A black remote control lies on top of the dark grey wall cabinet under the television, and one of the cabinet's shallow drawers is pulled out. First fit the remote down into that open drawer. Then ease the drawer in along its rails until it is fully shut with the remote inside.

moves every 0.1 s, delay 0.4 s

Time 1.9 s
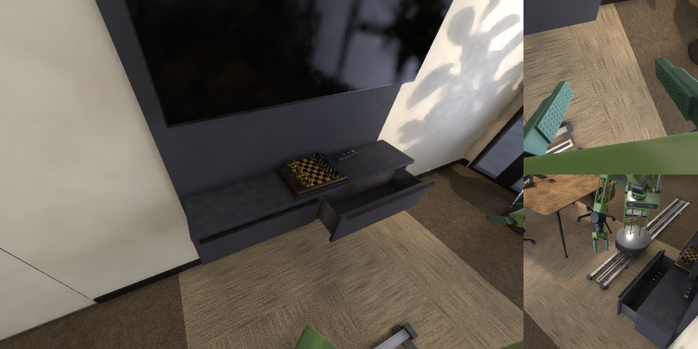C542 R735657369524575562588457518104e665516290

B500500532
B500500521
hold
hold
hold
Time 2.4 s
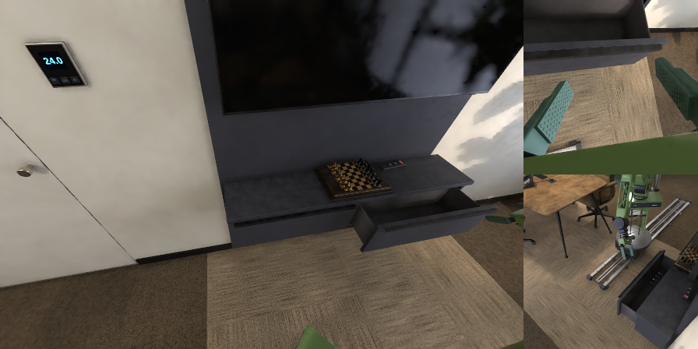C542 R735657369524575562588457518104e664516292

hold
hold
R494501512500500500462
R489502524499501501500
R484503534498506503500
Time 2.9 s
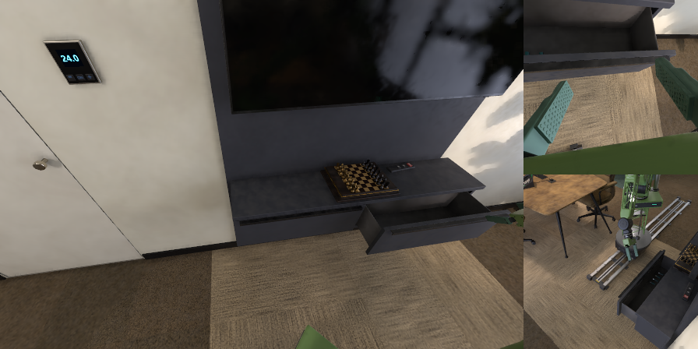C542 R735657369523575562588457518104e663516293

R484503537497512505500
R483503538497515506500
R484504536498517506500
R485503534498518505500
R484503535498518504500
R485502535499518503500
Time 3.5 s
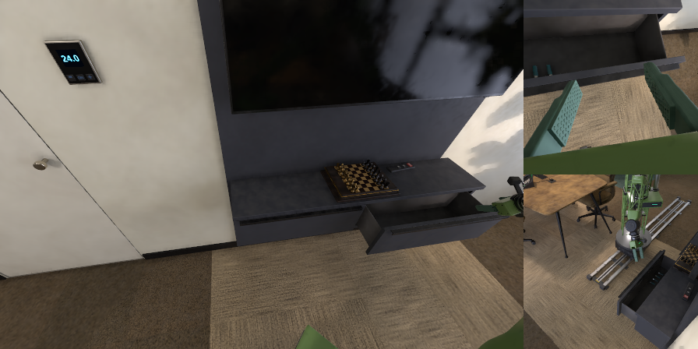C542 R729658382525577558592461511070e658517303

R485502534500518503500
R486502533501518502500
R487502532502517502500
R487501533503517501500
R487501533503518500500
